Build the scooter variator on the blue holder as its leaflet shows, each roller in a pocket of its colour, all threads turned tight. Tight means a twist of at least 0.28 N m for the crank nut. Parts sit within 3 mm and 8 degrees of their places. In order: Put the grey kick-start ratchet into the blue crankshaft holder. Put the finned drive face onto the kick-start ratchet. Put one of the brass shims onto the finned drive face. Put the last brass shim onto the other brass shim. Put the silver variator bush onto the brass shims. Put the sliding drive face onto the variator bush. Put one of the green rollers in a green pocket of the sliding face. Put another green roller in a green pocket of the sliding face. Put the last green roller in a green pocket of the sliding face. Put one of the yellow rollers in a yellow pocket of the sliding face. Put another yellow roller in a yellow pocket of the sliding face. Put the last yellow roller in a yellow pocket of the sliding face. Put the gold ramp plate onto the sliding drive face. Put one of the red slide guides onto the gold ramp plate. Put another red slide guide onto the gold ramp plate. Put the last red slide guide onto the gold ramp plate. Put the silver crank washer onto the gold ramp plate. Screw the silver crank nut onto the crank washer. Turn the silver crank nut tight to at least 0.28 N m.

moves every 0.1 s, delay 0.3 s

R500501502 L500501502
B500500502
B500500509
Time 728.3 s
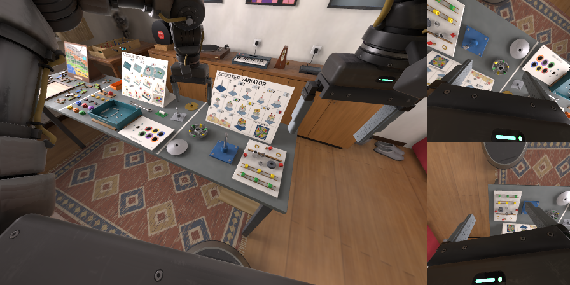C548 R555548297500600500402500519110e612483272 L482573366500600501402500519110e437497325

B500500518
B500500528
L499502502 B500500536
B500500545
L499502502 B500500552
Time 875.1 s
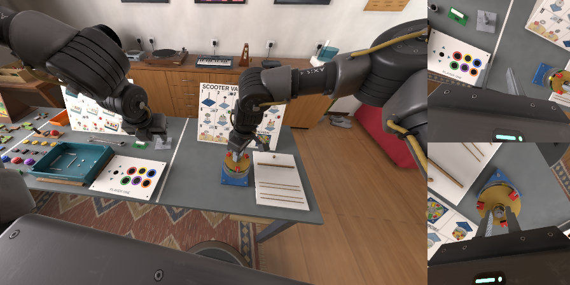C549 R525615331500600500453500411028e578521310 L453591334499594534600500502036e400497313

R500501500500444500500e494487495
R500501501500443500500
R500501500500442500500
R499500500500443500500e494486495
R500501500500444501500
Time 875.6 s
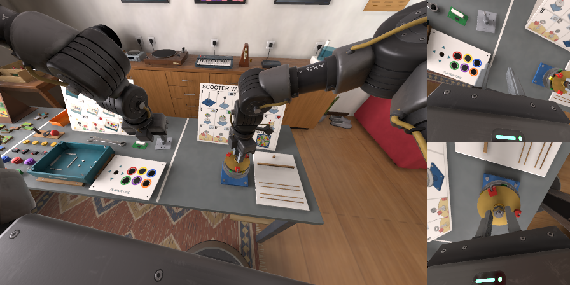C549 R525615331500600500552500415028e574515308 L453591334499594534600500502036e400497312

R500501500500443500500
R500501500500443500500e491487494
R499501500500443500500
R499501500500443501500
R500501500500443501500e499496498
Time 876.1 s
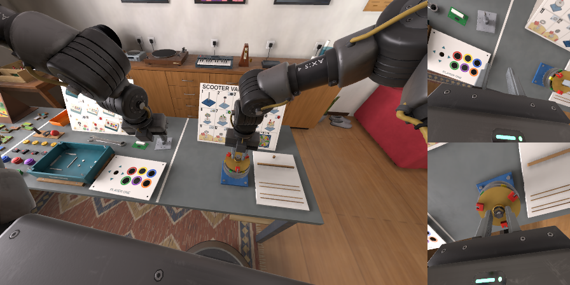C549 R525615331500600500600500501028e570510306 L453591334499594534600500502036e400497313

R501501500500444500500e503500500
R500501500500444500500
R500501500500444500500e499497498
R500501500500443500500e502500500
R500501500500443500500
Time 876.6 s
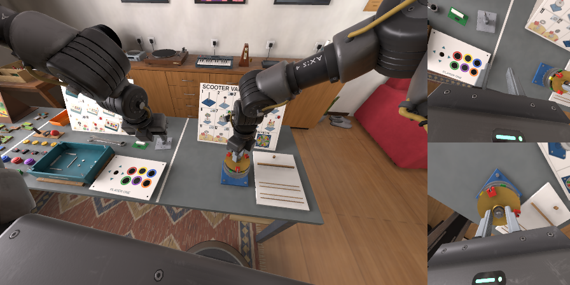C549 R525615331500600500550500586028e568507305 L453591334499594534600500502036e400497313

R500501500500443500500e501499500
R500501499500444500500
R500501500500447500500e503501500
R500501500500466500500
R500501500500487500500
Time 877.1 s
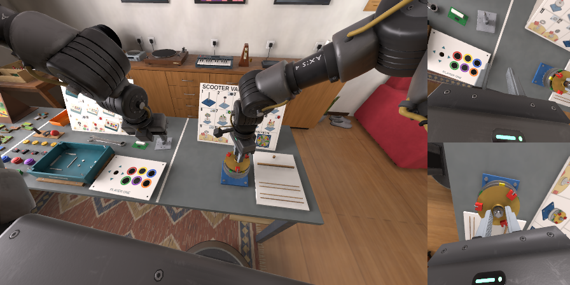C549 R525615331500600500452500588028e568507305 L453591334499594534600500502036e400497313

hold
R500501500500500500500
R499501500500503500472
R500501500500516500500
R500501500500532500500
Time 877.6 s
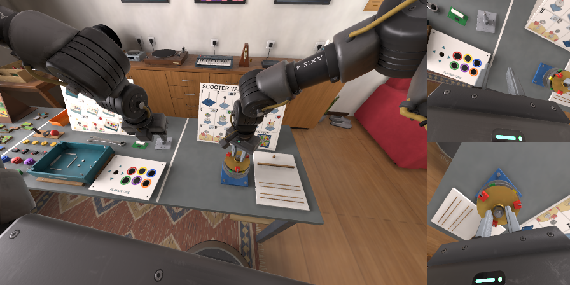C549 R525615331500600500421500562028e569508305 L453591334499594534600500502036e400497313

R500501500500545500500
R500501501500552500500
R500501501500556500500
R500501501500558500500
R500501501500557500500
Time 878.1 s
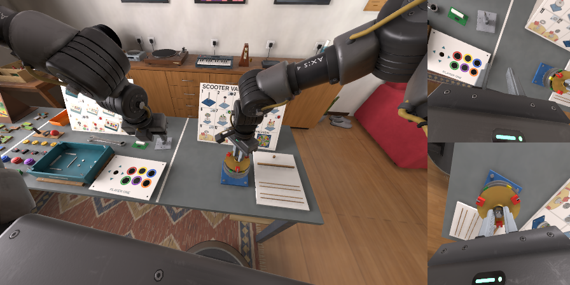C549 R525615331500600500470500595020e571511306 L453591334499594534600500502036e400497313

R500501501500556500500
R500501501500556500500e506508503
R500501501500557500500
R500501501500557500500
R500502501500557500500
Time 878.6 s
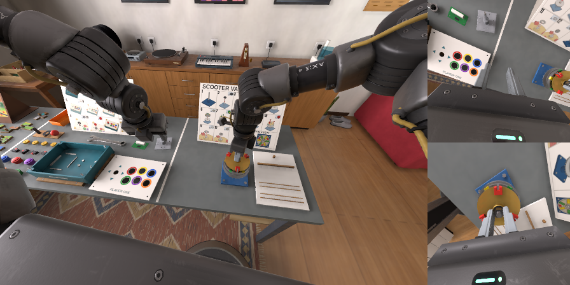C549 R525615331500600499559500581020e576518309 L453591334499594534600500502036e400497313

R500502501500557500500e504508502
R500502501500557500500
R500502501500556499500
R500501501500557499500e500500500
R500502501500556500500
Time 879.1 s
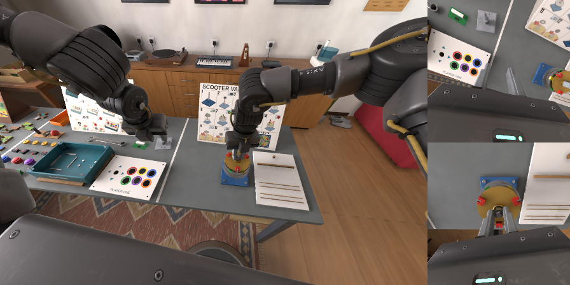C549 R525615331499600499600500492020e578523311 L453591334499594534600500502036e400497313

R500502501500557500500e501500500
R500501501500557500500e499496499
R500502500500555499500
R500501500500541499500
R500501501500528500500e501501500
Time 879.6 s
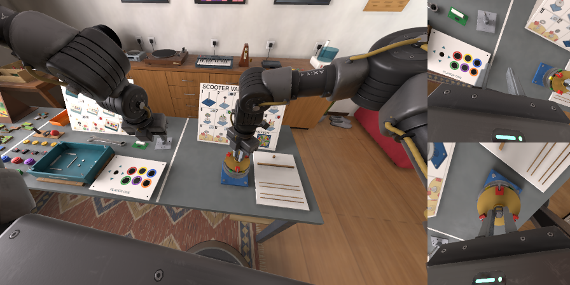C549 R525615331499600500544500410020e579525311 L453591334499594534600500502036e400497313

R500501501500520500500e499496499
R500501501500519500500e497492498
R500501501500518500500
R500501501500521500500
R500501500500534500500e502502500
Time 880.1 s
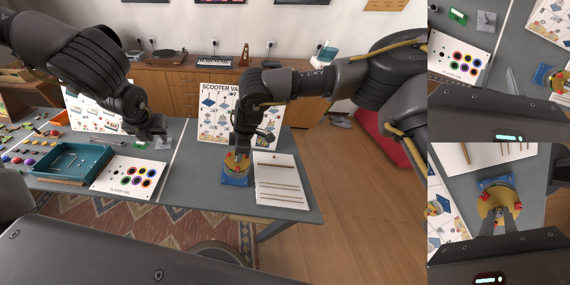C549 R525615331500600500484500401020e579525311 L453591334499594534600500502036e400497313

R500501500500548500500e499496499
R500501500500555500500e499496499
R500502500500553500500
R500501500500534500500
R500501500500513500500
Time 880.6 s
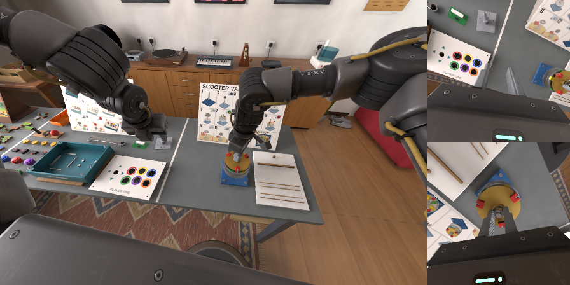C549 R525615331500600500423499436020e579525311 L453591334499594534600500502036e400497313

hold
hold
R500501500500483500510
R500501501500466500508
R500501500500452500500e495487497
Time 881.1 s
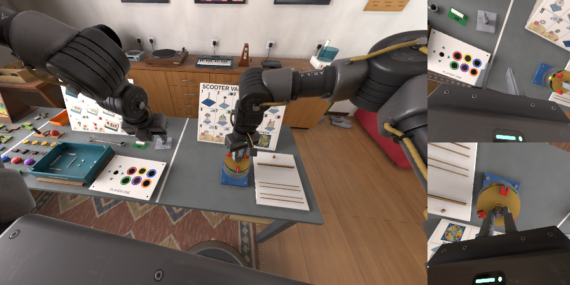C549 R525615331499600500407499462020e580526311 L453591334499594534600500502036e400497313

R500501501500445500500
R500501501500440500500
R500501501500440500500e494487496
R500502501500440500500
R500501500500441500500
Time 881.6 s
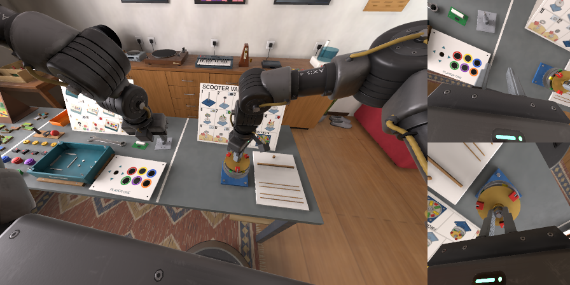C549 R525616331500600499456499410018e578522310 L453591334499594534600500502036e401497313

R500501499500441500500e492485495
R500500500500441500500
R500500500500440500500
R500501500500441500500
R500501500500441500500e491486494
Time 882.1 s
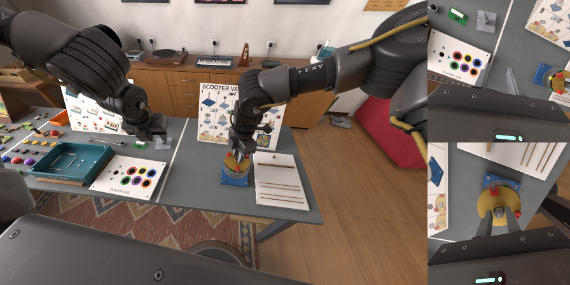C549 R525615331500600499567499426028e573515308 L453591334499594534600500502036e400497313

R500501500500441500500
R499501500500441500500
R499501500500441500500
R500501500500441501500e498494497
R500501500500441501500e500496498
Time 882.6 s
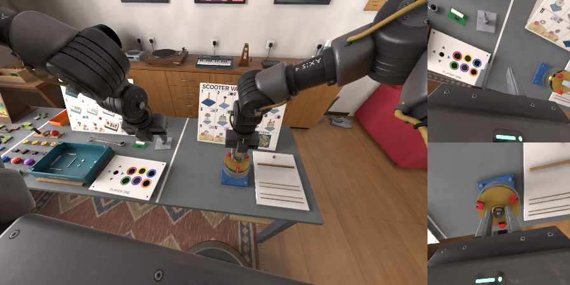C549 R525615331501600500597499524028e569509306 L453591334499594534600500502036e400497313

R501501500500442500500e502499500
R500501500500442500500
R500501500500441500500e502500500
R500501500500441500500
R500501499500440500500e502501500
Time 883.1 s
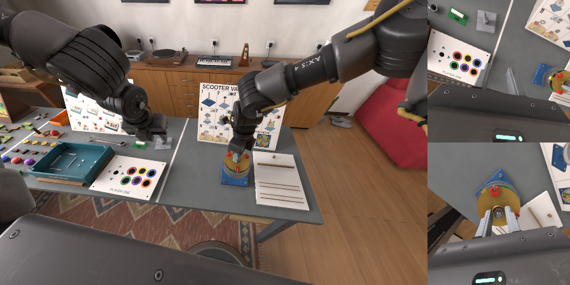C549 R525616331500600501535499594028e568508305 L453591334499594534600500502036e400497313

R500501499500440500500
R500501500500441500500e502501500
R501501500500444499500
R500501500500464500500
R500501500500486500500
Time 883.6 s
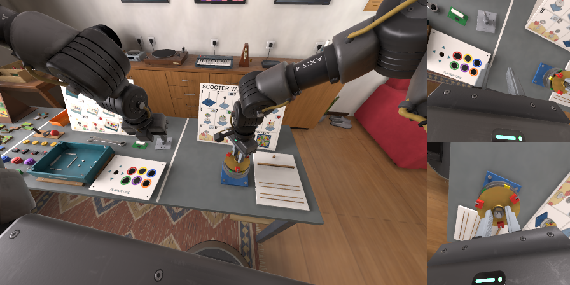C549 R525615331500600501435499576028e568507305 L453591334499594534600500502036e400497313

hold
hold
R500501500500517500472
R500501500500535500500
R500501500500548500500
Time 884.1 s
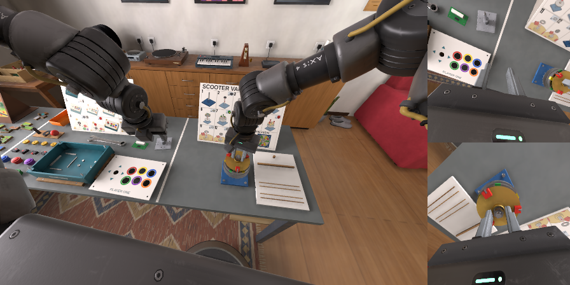C549 R525615331500600501409499542028e568507304 L453591334499594534600500502036e400497313

R500501500500555500500
R500501500500558500500
R500501501500560500500
R499501501500559500500
R499502501500558500500e504510504
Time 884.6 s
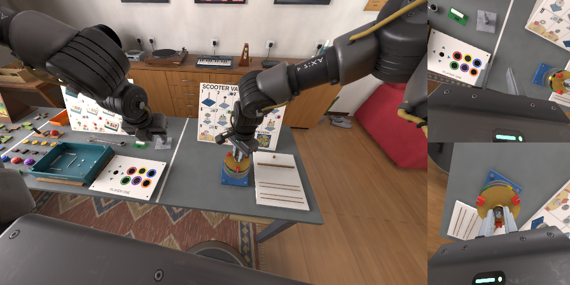C549 R525615331500600501471499596020e572512307 L453591334499594534600500502036e400497312

R499502501500558500500
R499502501501560499500
R499502501501559499500
R500502501501560500500e505509503
R500502501500559500500
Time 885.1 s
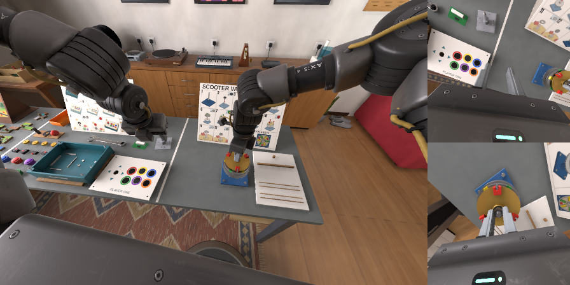C549 R525615331501600499562500579018e575518309 L453591334499594534600500502036e400497313

R500502501500560500500
R500502501501559500500
R500502501501559499500e501504501
R500502501500559499500e500498499
R501502501500559499500
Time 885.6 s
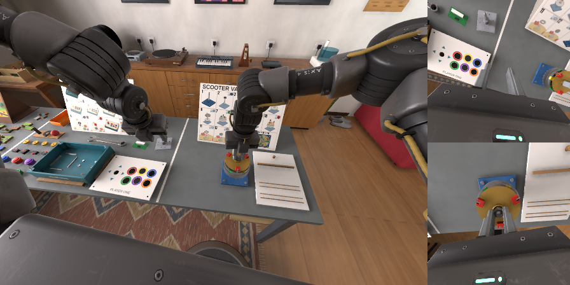C549 R525616331501600499598499482018e578525311 L453591334499594534600500502036e401497313

R501502501500560499500e501497499
R501502501500560500500
R501502501500560499500e500499500
R501502501500559499500e500497499
R501502500500559499500
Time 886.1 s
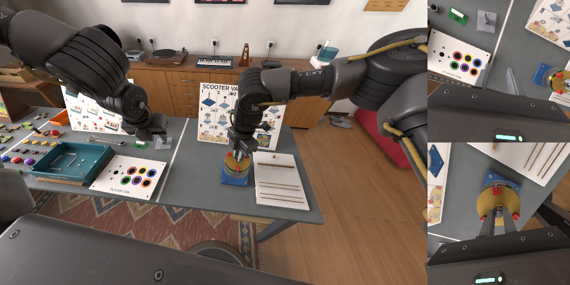C549 R525616331500600499531499405018e579525311 L453591334499594534600500502036e401497313

R501502500500559499500e500497499
R501502500500559499500e500496499
R501502500500556499500
R501502500500536499500
hold
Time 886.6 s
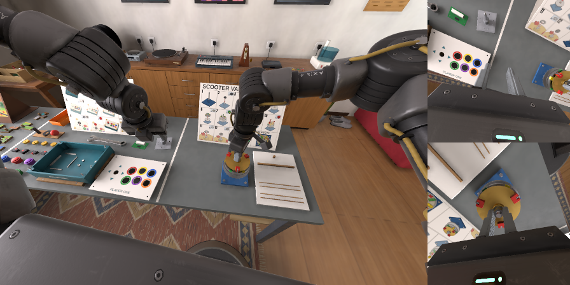C549 R525616331499600499432499427018e579525311 L453591334499594534600500502036e401497313

R500501500500502500500
hold
hold
R501501500500484500510
R501501500500467500500
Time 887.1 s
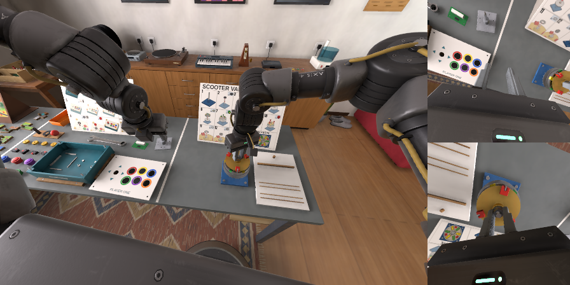C549 R525616331499600500408499462018e580527311 L453591334499594534600500502036e401497313

R501501500500454500500e495488497
R500501500500447500500
R500501500500444500500
R499501500500444500500e493486496
R499501501500444500500
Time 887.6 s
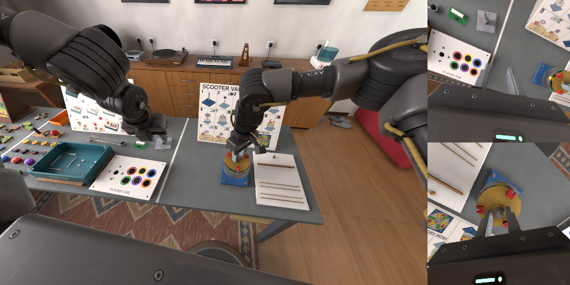C549 R525616331500600499437499422028e578523310 L453591334499594534600500502036e400497313

R500501500500444500500
R500501500500443500500
R500501500500443500500e492485495
R500501500500444500500
R500501500500444500500
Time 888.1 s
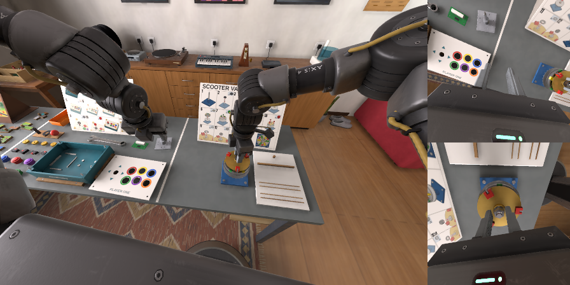C549 R525616331501600499543499410028e575517309 L453591334499594534600500502036e400497312

R499501500500445500500
R500501501500444500500e491486494
R500500500500444500500
R500500500500447500500
R499501500500466500500
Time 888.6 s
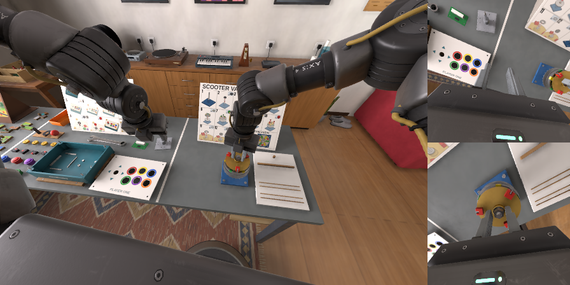C549 R525616331501600500598499478028e570511307 L453591334499594534600500502036e400497313

R500501500500487500500
R500501500
hold
R500501500500503500472
R500501500500516500500
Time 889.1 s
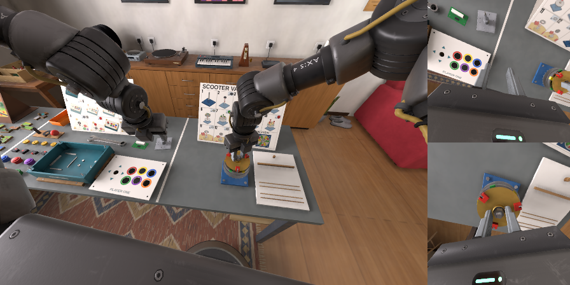C549 R525616331501600501592499539028e568508305 L453591334499594534600500502036e400497313

R500501500500532500500e504503502
R500501500500545500500
R500501500500550500500
R500501500500544500500
R500501500500533500500
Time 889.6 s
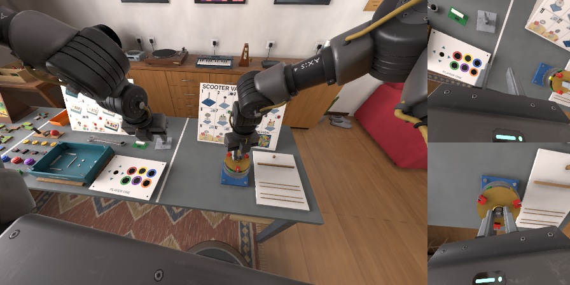C549 R525616331501600500600499509020e570511306 L453591334499594534600500502036e400497313

R500501500500528500500e503503501
R500501500500526500500
R500501500500526500500
R500501500500526500500
R500501500500527500500
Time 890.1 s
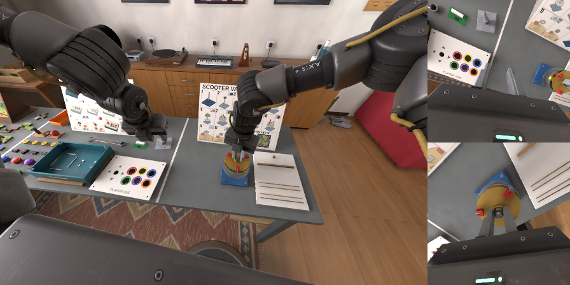C549 R525616331501600499580499440020e572514308 L453591334499594534600500502036e400497313

R500501500500526500500
R500501500500526500500e503503501
R500501500500526500500
R500501500500527500500
R500501500500526500500
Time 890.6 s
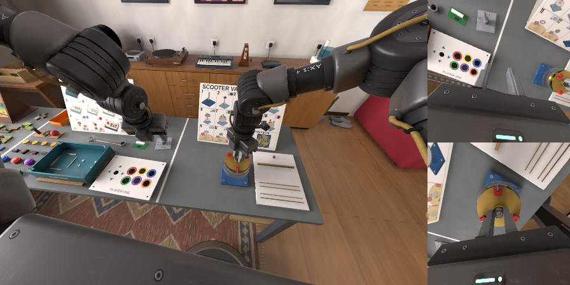C549 R525616331501600499548499412020e575518309 L453591334499594534600500502036e400497313

R500501501500526500500
R500501501500526500500e504502500
R500501501500526500500
R500501501500527500500
R500501501500527500500
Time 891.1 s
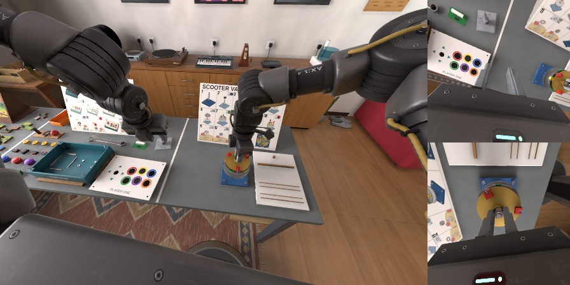C549 R525616331500600499502499400020e576521310 L453591334499594534600500502036e400497313

R500501501500526500500
R500501501500526501500
R500501501500526501500
R500501501500526500500e502501500
R500501501500526500500
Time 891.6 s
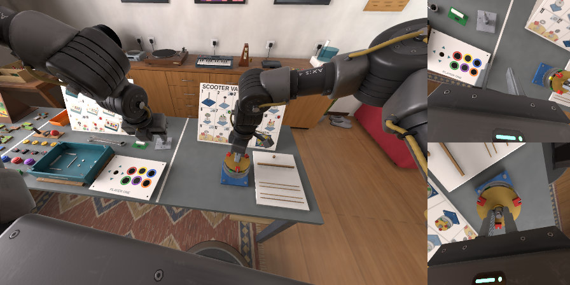C549 R525616331500600499455499411020e578524311 L453591334499594534600500502036e400497313

R500501501500526500500
R500501501500524500500
R500501501500516500500
hold
hold
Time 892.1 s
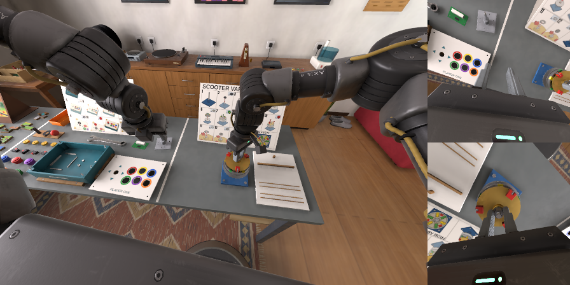C549 R525616331499600499419498441020e580526311 L453591334499594534600500502036e400497313

R500501500500499500500
hold
hold
hold
hold
R500501500500486500510
